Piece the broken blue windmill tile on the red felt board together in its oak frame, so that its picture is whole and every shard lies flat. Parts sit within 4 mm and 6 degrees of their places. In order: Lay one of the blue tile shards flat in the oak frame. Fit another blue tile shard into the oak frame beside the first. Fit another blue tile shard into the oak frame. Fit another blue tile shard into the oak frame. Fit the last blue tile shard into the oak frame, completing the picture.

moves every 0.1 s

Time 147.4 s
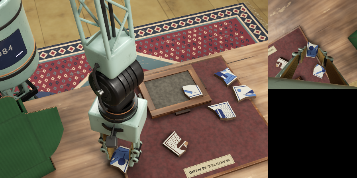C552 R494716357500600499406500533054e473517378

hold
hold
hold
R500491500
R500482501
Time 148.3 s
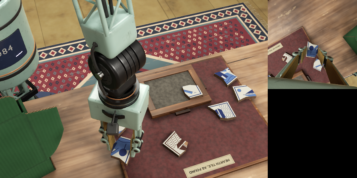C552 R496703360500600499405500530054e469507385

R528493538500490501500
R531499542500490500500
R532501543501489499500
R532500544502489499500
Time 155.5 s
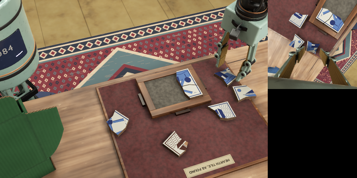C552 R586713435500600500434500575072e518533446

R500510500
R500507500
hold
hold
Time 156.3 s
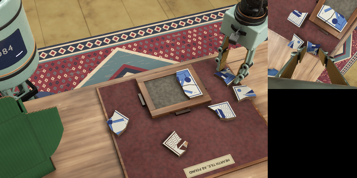C552 R587716435500600500434500575056e519535446

hold
hold
hold
hold
R500491500
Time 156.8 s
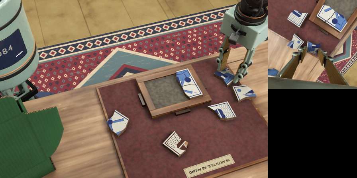C552 R587716435500600500434500575054e519535446

R499481500
R497472500500497500500
R494471499500492501500
R486476497500480501500
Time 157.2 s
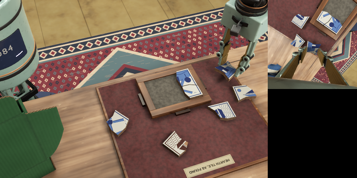C552 R585706435500600500430500571054e514527446

R478484496500468501500
R473493495500462501500
R472498495500461501500
R472500494500461502500
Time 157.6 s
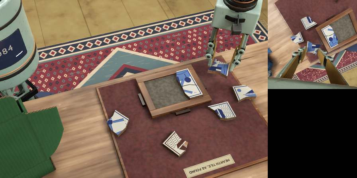C552 R575702433501600500404501526054e509519445

R472500494500461502500
R472500495500461502500
R472500495500461501500
R473499495500461501500
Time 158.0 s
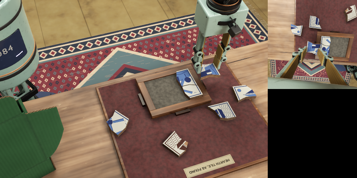C552 R563702431501600500405501468054e505515442

R473499495500461501500
R472500495500461502500
R472499494499461502500
R473499494499461501500
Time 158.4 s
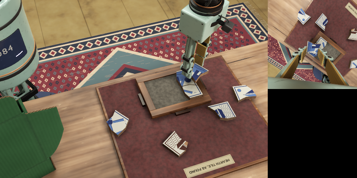C552 R551702429501600500439500421054e501511440

R472500495500461501500
R472500495500461501500
R472500495500461502500
R473500495500461502500
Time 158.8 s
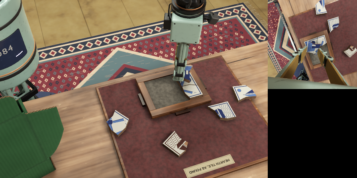C552 R539702427501600500493500400054e497507437

R475503495500464501500
R482510497500476501500
R491515499500488501500
R498512500
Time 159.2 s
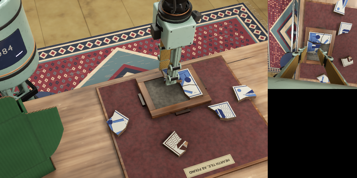C552 R531705425500600500530500405054e497508434

hold
hold
hold
hold
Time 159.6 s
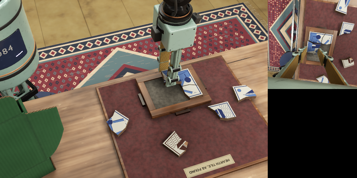C552 R531706425500600500531500405054e498509434

R500502499500501500500
R500504498
R499505498500501500500
R499505499
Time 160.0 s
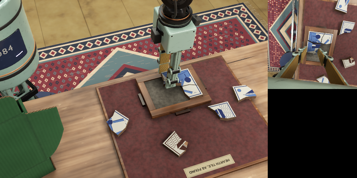C552 R531708425499600500529500404054e499510434

R501505499
R502505499
R502504499
R501504499
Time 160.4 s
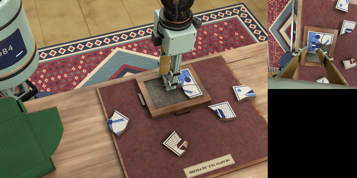C552 R532710424499600500529500404054e500512433

R500504501
R499503502
R499503502
R500503500
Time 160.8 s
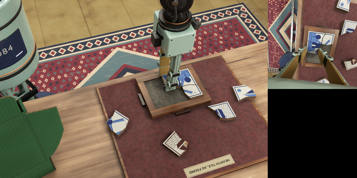C552 R531712425500600500529500404054e501513433

R500504500
R500500500
hold
hold
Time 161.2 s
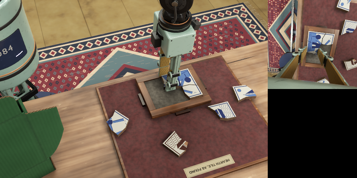C552 R532712425500600500529500404054e502513433

hold
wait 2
R500500500500500500511
hold
hold
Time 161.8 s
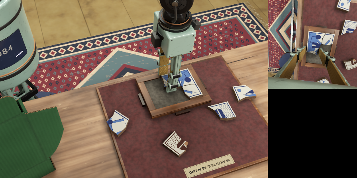C552 R532712425500600500529500404065e502513433

hold
R500499500
R500492500
R501484499500501500500
R508479495500508500503
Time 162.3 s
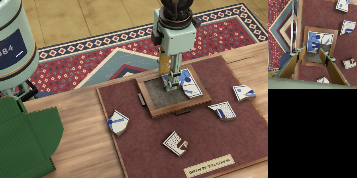C552 R532709425500600500529500404065e499511434

R517481489500517500507
R527489482500527500500
R534496477500534500511
R537500476500537500500
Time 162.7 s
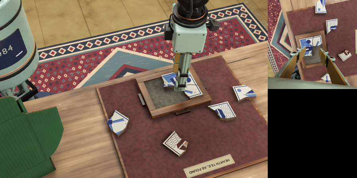C552 R542703418500600500492500400066e498510431

R537501476499537500515
R537501475499537499500
R538501475499537498504
R537501475499537498500
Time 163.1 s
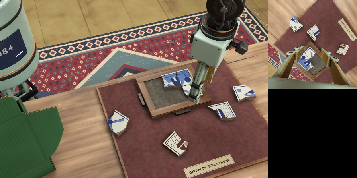C552 R558703407498600501440499420085e502517426

R537501476499537498504
R537503476499537499500
R535504477499535498500
R524510484498524498500
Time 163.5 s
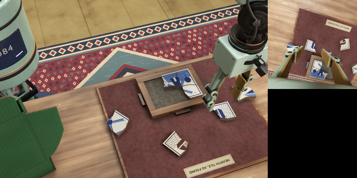C552 R573704397498600501407499463089e507526420

R511516492498511498500
R503514499499503498500
hold
hold
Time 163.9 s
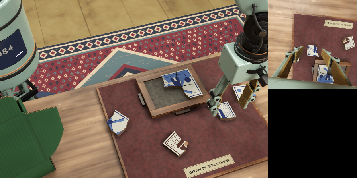C552 R576709395499600500404499473089e510530419

hold
hold
hold
R499506500500500500482
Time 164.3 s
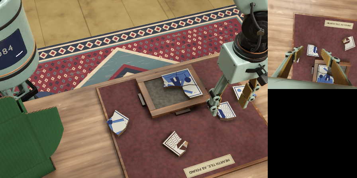C552 R576709395500600500404500472089e509530419

R499511500
R499514500
R499513500
R499511500
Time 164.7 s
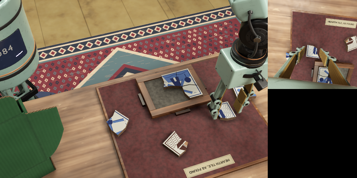C552 R576714395500600500404500472071e511533419

R500507499
R500503500
hold
R500500500500500500474
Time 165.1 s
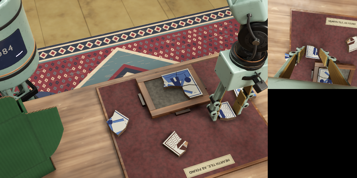C552 R576716395500600500404500472071e512535418

R500500500
hold
hold
hold
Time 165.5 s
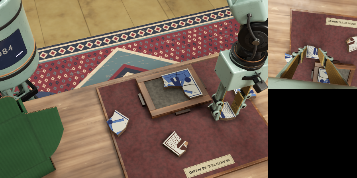C552 R576716395500600500404500472054e512535418

hold
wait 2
R500492500
R500483500
R499474501500499500500
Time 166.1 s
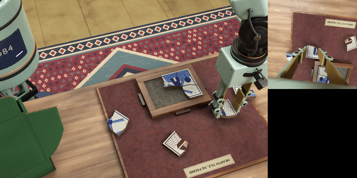C552 R576711395500600500404500472053e511532419

R496472502500496500500
R484476508500486501500
R472482515500476501500
R463491520500469501500
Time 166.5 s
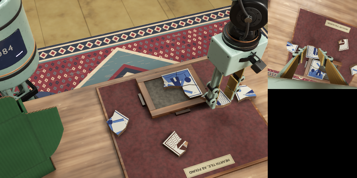C552 R567702399501600499414500449053e504522422

R458496521500465501500
R457500522501463502500
R457500522501462503500
R457500522501463503500
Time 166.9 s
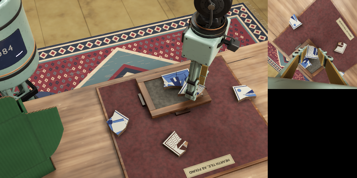C552 R549702409501600499454500411053e499512426

R457500522501463502500
R457500522501463502500
R458500521500464502500
R460501521500465502500
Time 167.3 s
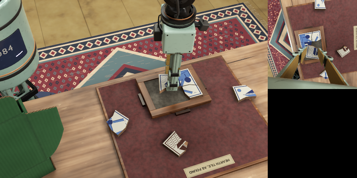C552 R531702418502600499507499400053e494506430

R464504519501469503500
R478510511501481502500
R491514504501493502500
R499511500
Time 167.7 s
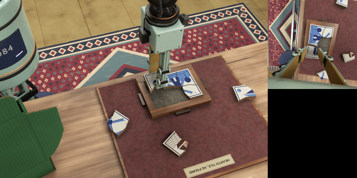C552 R523706422500600500531500405053e495506431

R501504500500500501500
hold
hold
hold
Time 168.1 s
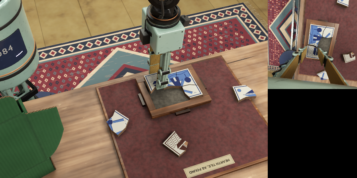C552 R523706422500600500531500405053e496507431

R499502499
R499504499500499500500
R500505499
R501505499
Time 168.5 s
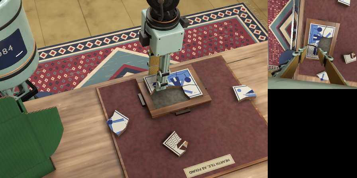C552 R523708422500600500532500405053e497509431

R502505499
R503505499
R502504500
R500504500
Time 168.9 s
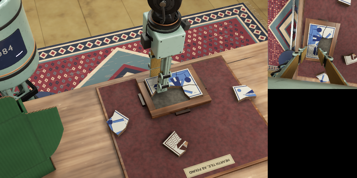C552 R524710422500600500532500405053e498511430

R499504501
R498503501
R498503501
R499503500
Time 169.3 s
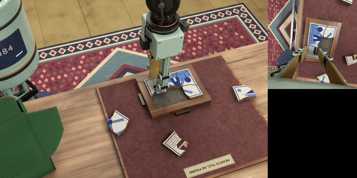C552 R523712422500600500532500405053e499512430

R500503500
R500500500
hold
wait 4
R500500499500500500510
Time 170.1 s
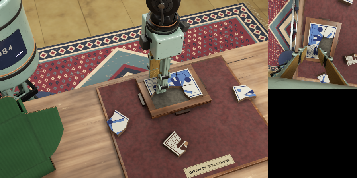C552 R523712422500600500532500405053e499512430

hold
hold
hold
R500497500
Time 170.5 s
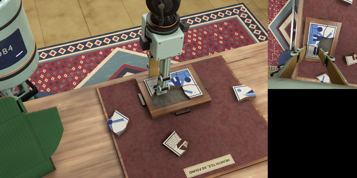C552 R523712422500600500532500405064e499512430

R500489500
R504482500500501500500
R514479499
R527483498500502500506
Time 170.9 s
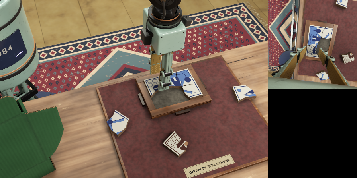C552 R526705422500600499531499405064e495507431

R540491497500503500500
R548499496500503500508
R552502496500503500500
R552501496500504499504
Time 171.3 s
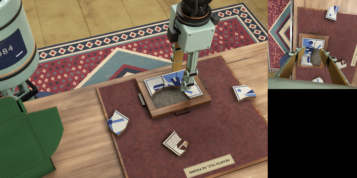C552 R545703420499600500526500404073e499511433

R552501496500504499500
R552502495500504498504
R552501495500503498500
R552501495499503498504
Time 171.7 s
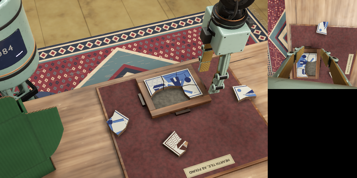C552 R567703418498600500521501402081e507520434

R552501496499504498500
R551502496500504497503
R549502495500503497500
R541506496499503497500
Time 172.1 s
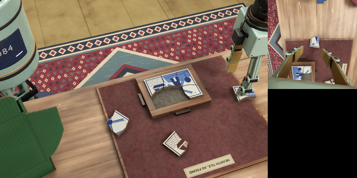C552 R588704416498600500516501401088e514531434

R525514498
R509517499
R501511499
R499503500500500498500
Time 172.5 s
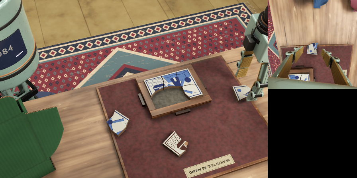C552 R595709416499600500514500401088e518538434

R500499500
hold
R500502500500500500482
R499506500
